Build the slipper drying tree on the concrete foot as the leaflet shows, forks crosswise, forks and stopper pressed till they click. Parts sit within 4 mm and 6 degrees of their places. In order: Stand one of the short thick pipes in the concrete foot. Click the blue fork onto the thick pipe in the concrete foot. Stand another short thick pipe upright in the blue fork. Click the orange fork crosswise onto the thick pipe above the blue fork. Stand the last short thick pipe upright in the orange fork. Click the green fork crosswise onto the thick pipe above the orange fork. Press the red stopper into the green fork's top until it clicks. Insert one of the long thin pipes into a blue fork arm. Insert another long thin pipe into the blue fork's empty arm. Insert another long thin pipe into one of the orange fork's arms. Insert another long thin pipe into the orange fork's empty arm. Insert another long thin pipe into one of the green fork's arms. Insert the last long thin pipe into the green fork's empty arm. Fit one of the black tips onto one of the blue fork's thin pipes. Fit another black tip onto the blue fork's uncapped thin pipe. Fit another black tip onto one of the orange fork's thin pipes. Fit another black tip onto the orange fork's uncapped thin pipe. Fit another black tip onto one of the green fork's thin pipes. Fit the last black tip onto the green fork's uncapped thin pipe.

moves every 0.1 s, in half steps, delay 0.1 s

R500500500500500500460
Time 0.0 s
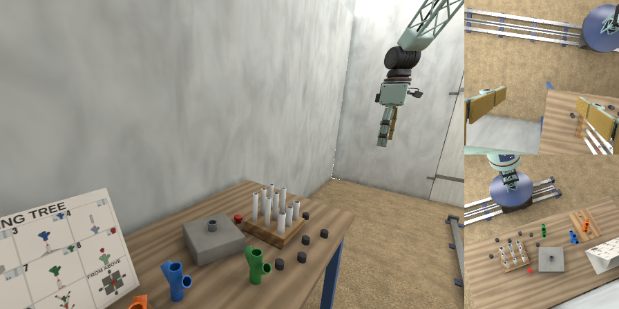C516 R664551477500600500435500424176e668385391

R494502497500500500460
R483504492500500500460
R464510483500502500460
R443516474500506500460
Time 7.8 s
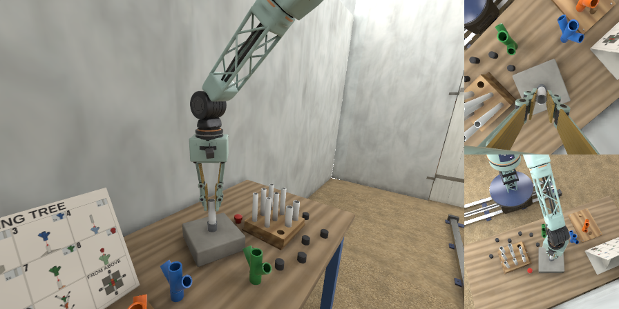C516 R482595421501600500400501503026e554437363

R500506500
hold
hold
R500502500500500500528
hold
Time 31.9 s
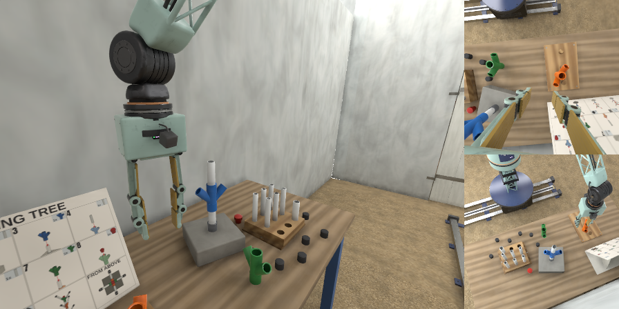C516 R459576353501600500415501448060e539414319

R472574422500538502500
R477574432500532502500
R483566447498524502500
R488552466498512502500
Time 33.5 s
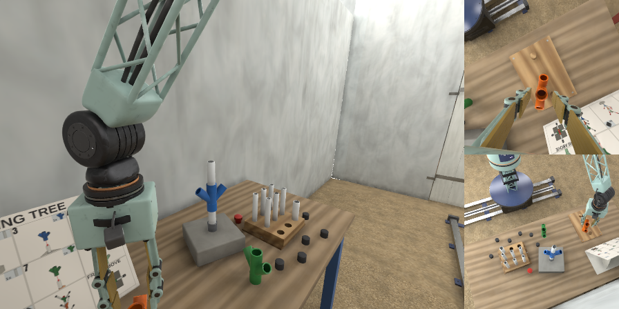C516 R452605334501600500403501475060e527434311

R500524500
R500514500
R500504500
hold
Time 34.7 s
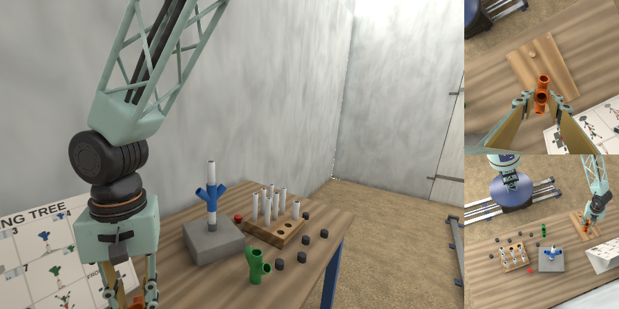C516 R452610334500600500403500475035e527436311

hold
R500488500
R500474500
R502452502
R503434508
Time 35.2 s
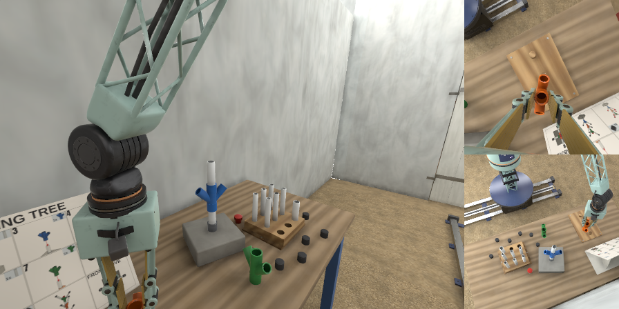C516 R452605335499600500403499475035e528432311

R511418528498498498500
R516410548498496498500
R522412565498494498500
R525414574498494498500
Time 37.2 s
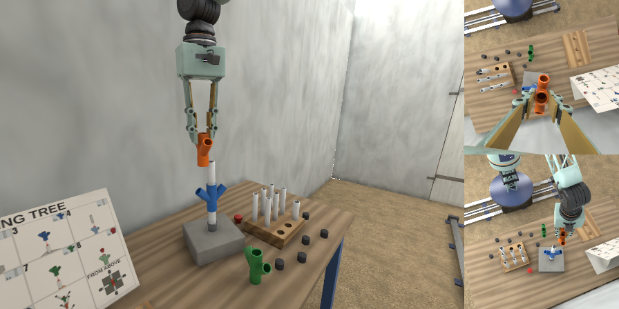C516 R480529413499600499411499454035e566398348

R519492555502498498500
R511508536
R506514517
R501510506
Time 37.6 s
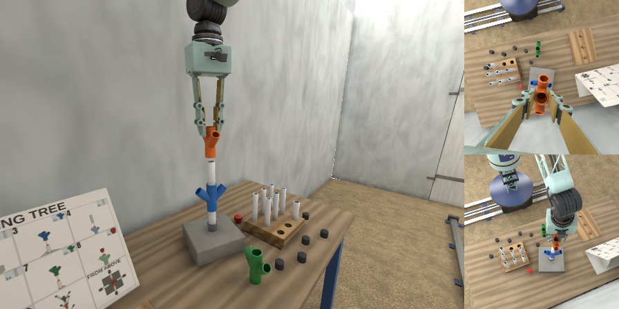C516 R483529421500600500412500453035e568401352

hold
hold
hold
R500508498
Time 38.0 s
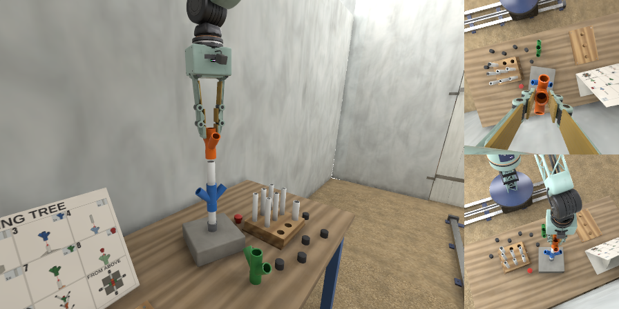C516 R482529421500600500412500453035e568401352

R500516500
R500520500
R500518500
R500522500
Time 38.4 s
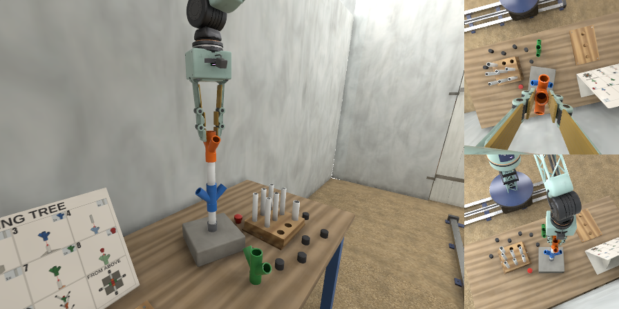C516 R483533421500600500412500453035e567402353

R498530500
R500534500
R500532500
R500524500
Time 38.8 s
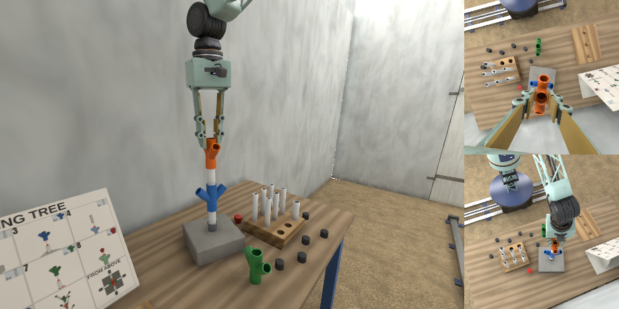C516 R482539421501600500412501453035e565405354

R500516500
R500512500
hold
R500508500
R500506500
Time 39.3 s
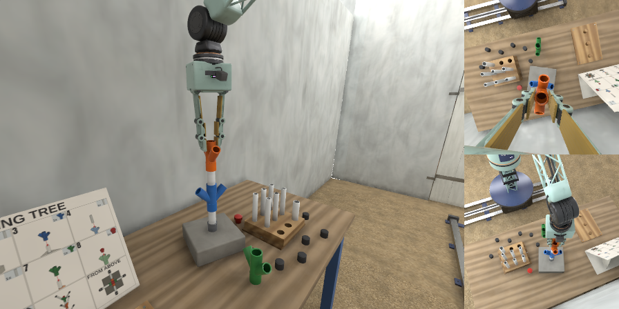C516 R483540421500600500412500453035e565405354

R500504500
hold
hold
R500504500500500500517
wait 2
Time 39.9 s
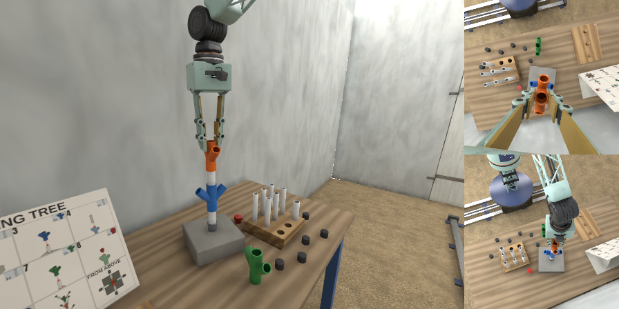C516 R483540421500600500412500453044e565405354

hold
hold
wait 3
R500490500
R500474500
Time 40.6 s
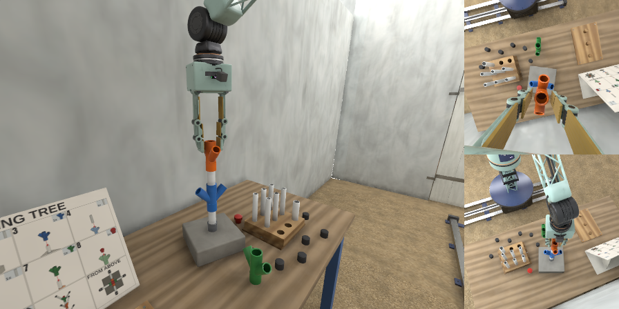C516 R483540421500600500412500453052e566405354

R500448500
R506430503500500500494
R519430507500498500500
R539446513
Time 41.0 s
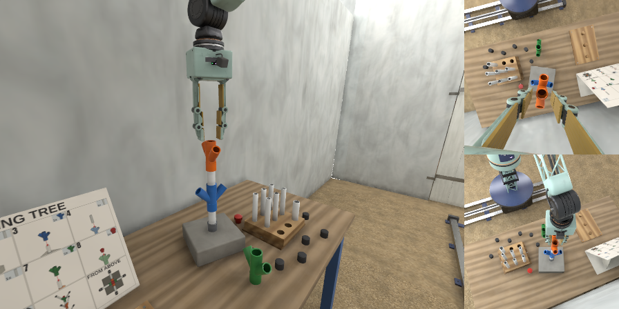C516 R484527422500600501412500453047e569399352

R562480520
R581506527498498498500
R591536530498496500500
R593552530
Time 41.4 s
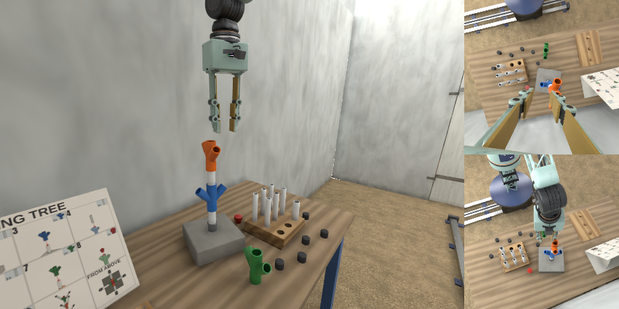C516 R499528427499600500413500451046e578392354

R595562531500498498500
R591566530500496498500
R587570528
R585574527500498498500
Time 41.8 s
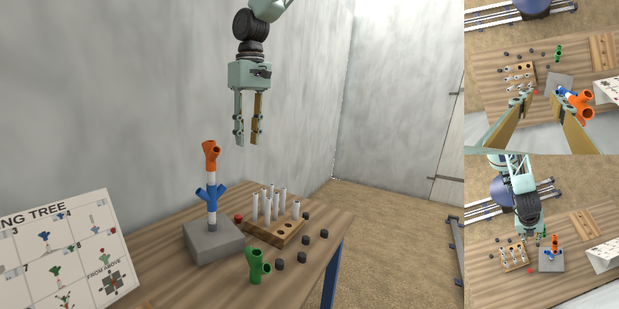C516 R518541433499600500414499449046e585391361

R583574527500498498500
R583576527500496498500
R583576527500496498500
R581580525502496498500
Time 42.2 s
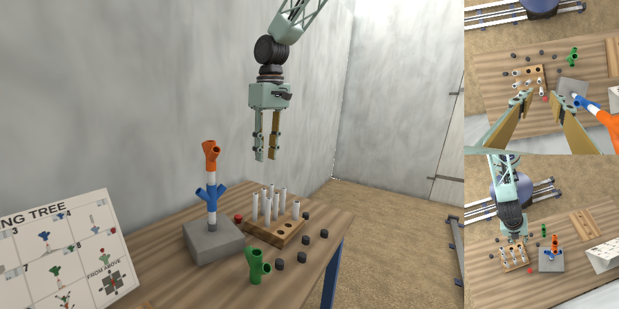C516 R535557438499600499415499447046e591395369

R581580527
R579580526502498498500
R577582526500496498500
R576584524
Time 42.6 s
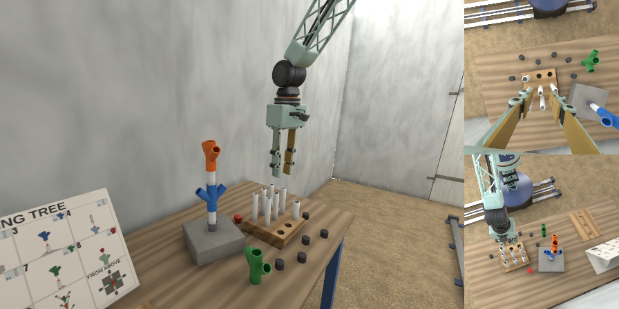C516 R551574444500600499416499445046e596401379

R572586521502498500500
R564588520502498500500
R549584514
R529578508502498498500
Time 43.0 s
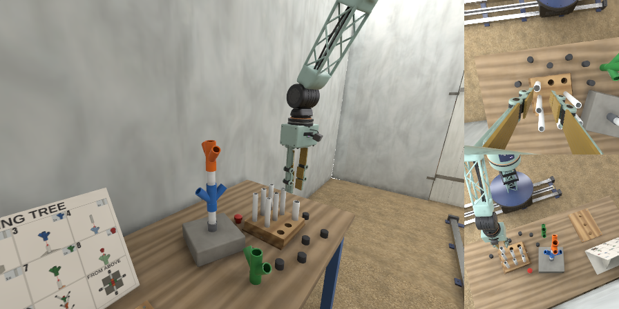C516 R564592448499600499417499444046e600412389

R514572504
R504564501
R500552500
R498540500
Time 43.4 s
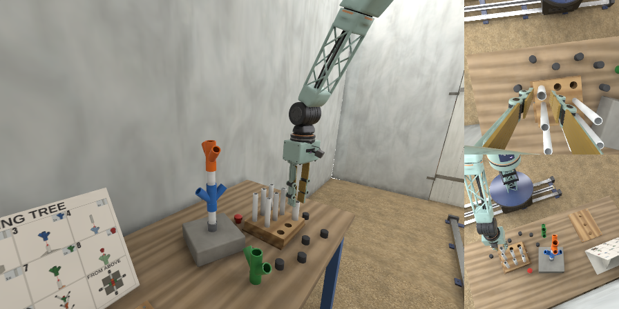C516 R566605448500600499418500443046e598421394

R498526502
R500514500
hold
hold
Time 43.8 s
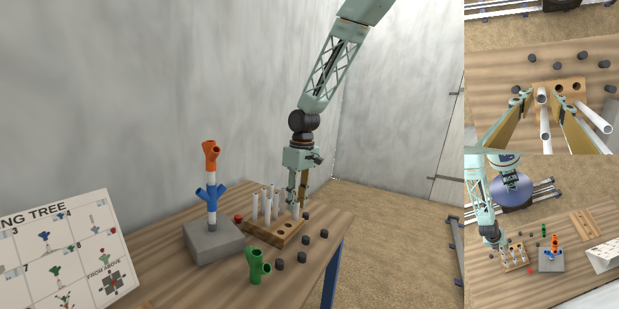C516 R566609448500600500418500443046e598424395

hold
R500500500500500500460
R500500500500500500460
R500500500500500500460
R500500500500500500460
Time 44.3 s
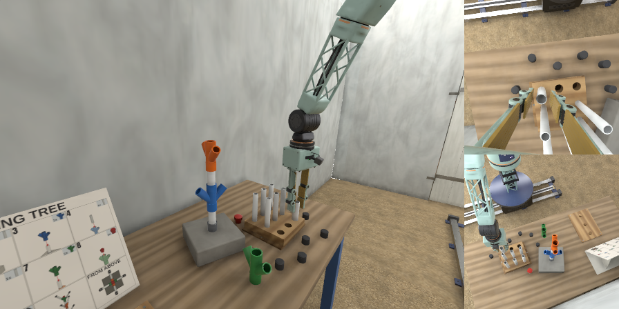C516 R566609448500600500418500443036e598424395

R500500500500500500471
hold
hold
hold
R500490500
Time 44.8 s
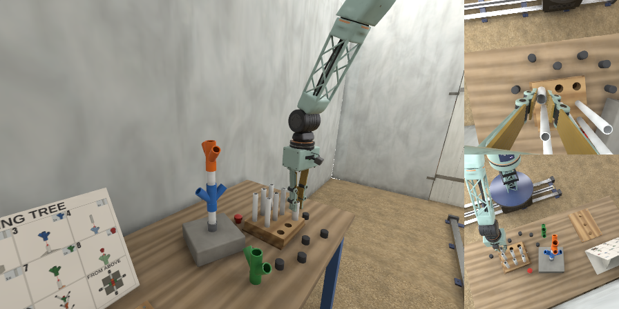C516 R566609448500600500418500443025e598424395

R500476500
R500454500
R498438500
R494418497
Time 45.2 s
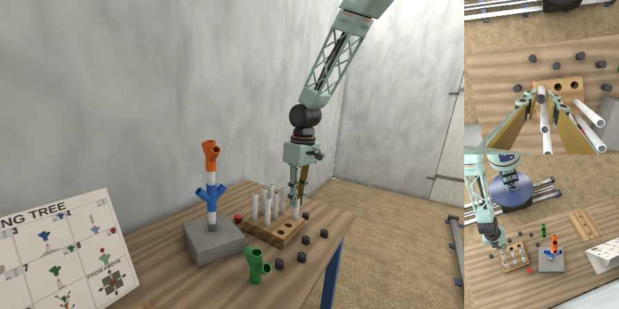C516 R566601448500600501418500443025e599417392

R486408496
R477398493498502500500
R465396489
R455396486498504498500
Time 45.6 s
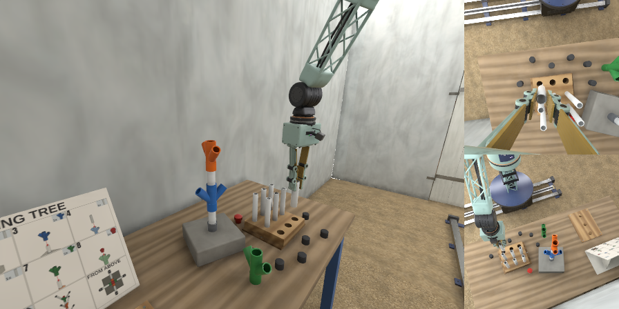C516 R562581447499600501417500444025e601403384

R450400483
R444402483
R440404482498502500500
R436408480
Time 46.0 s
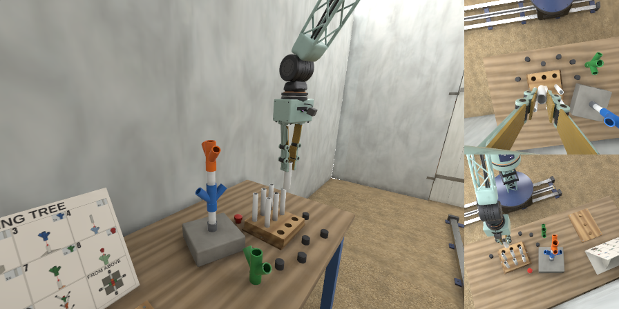C516 R551560443500600501416501446025e599393373

R432408479498504500500
R430410479
R428414479498502500500
R428416477498502502500
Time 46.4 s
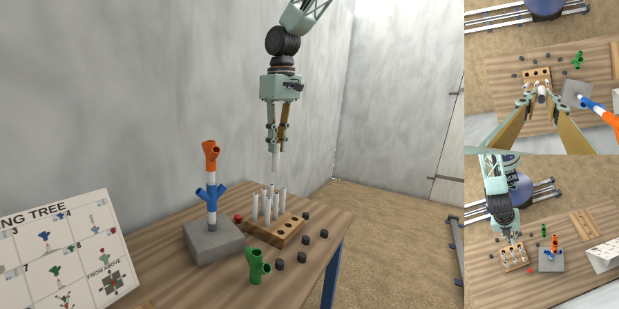C516 R537542439501600501415501448025e595386364

R426416476498502502500
R424418476498502502500
R422420476498502500500
R422422476500504500500
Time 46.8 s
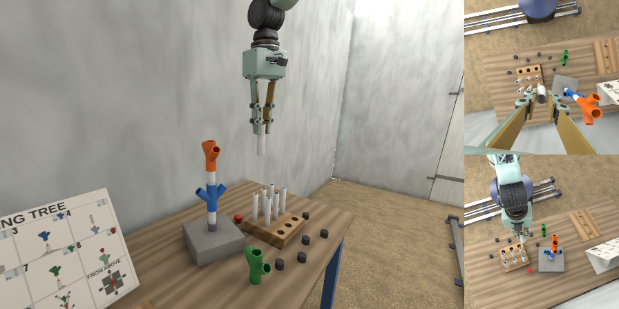C516 R522525434501600500414501449025e591383357

R421422474500504502500
R419426473
R415428473498502502500
R411436472
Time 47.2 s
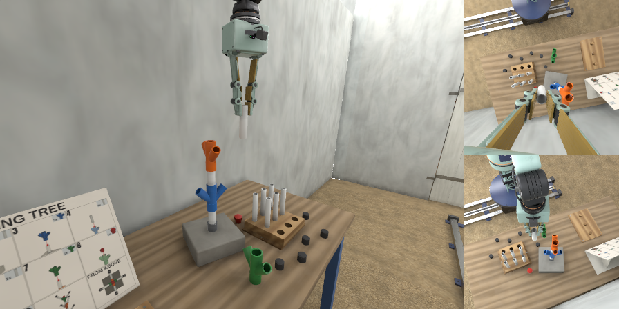C516 R505508428500600500413500451025e585383351

R411446472500502500500
R415466473500502502500
R424488476500502502500
R442520484500502502500
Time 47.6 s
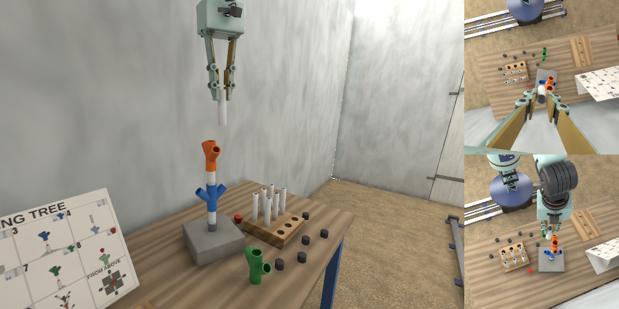C516 R488500422501600500412501453025e576389348

R461542489
R478550495
R490540497
R496524499
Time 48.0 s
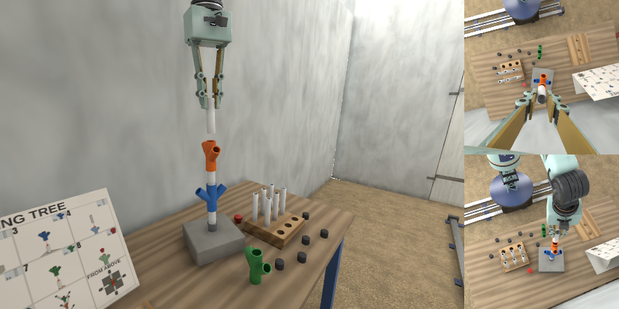C516 R483509421501600500412501453025e571394349

R500514500
R500504500
hold
hold
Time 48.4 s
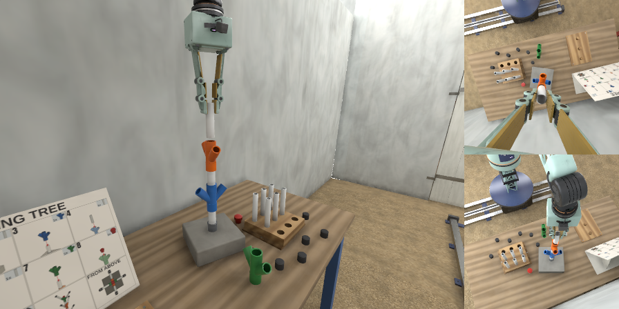C516 R483510421500600500412500453025e571394349

R500506500
R500514500
R500518500
R500518500
R500520500
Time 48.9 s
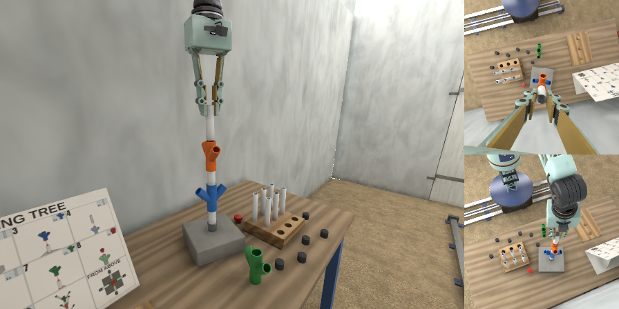C516 R483513421500600500412500453025e571395350

R500526500
R500530500
R500530500
R500524500
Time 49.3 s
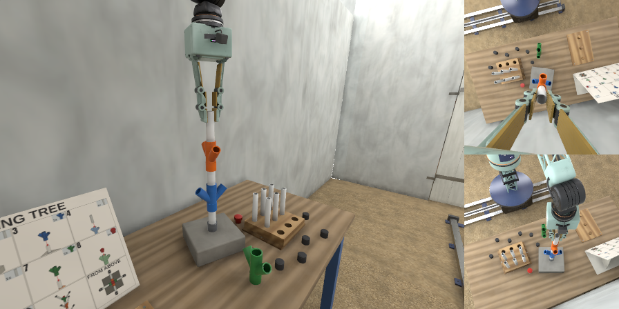C516 R483518421500600500412500453025e570397350

R500516500
hold
R500504500
hold
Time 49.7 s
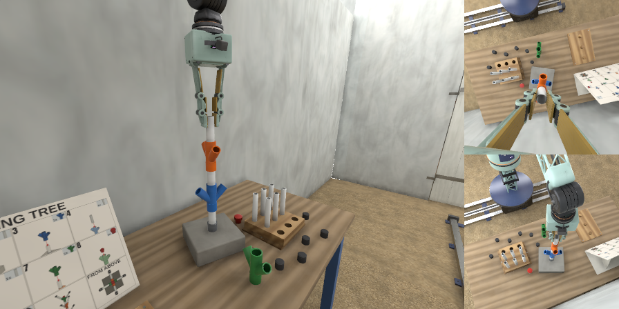C516 R483521421500600500412500453025e569397351

hold
R500504500500500500529
hold
hold
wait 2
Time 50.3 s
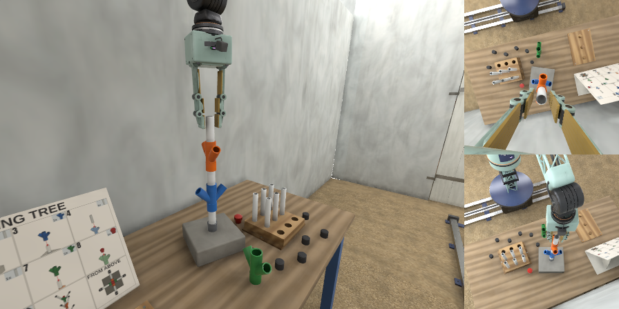C516 R483521421500600500412500453055e569398351

hold
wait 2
R500490500
R500478500
R500458498
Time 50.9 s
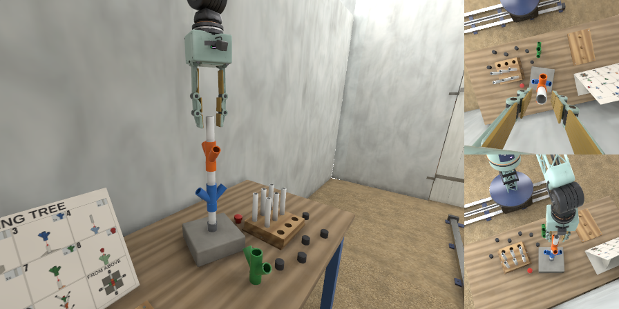C516 R483519421500600500412500453055e570397350

R504452497
R514468484
R526498471
R536536456
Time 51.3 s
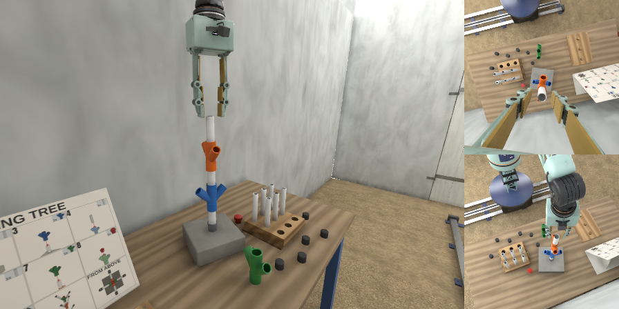C516 R485514418500600500412500453055e573391347

R543560451500498500506
R547574448
R549580448498498500500
R547582448
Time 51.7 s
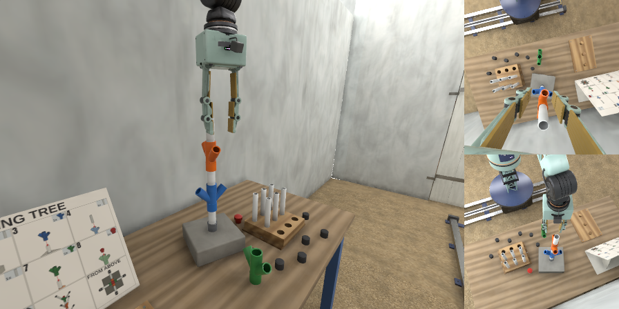C516 R494528407499600501412500452061e576385343

R545586449498498498500
R543588449
R543588451498498498500
R543590451498498500500
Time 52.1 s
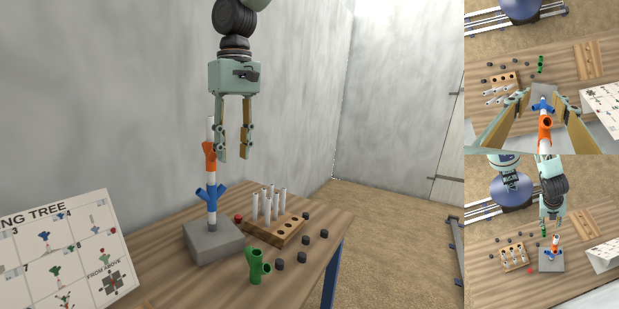C516 R504546397500600500413500451061e575385342

R540592453500496500500
R538594457
R536594458
R533596462498498500500
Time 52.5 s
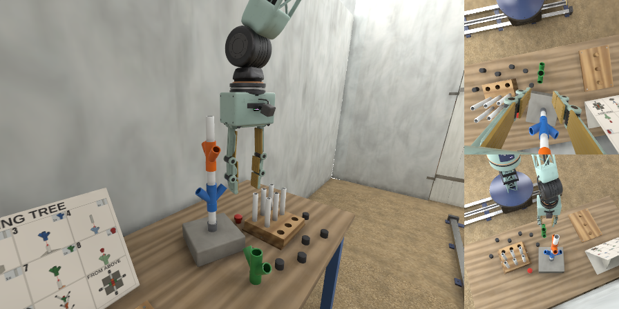C516 R511566388500600501414500450061e571389343

R531600466
R526602471
R523600475500498500500
R516590482
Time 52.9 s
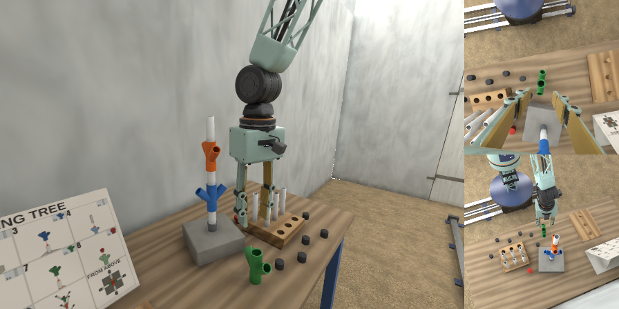C516 R517587382500600500414500448061e564400347

R511576489
R505556495500500500500
R502538498
R500522498
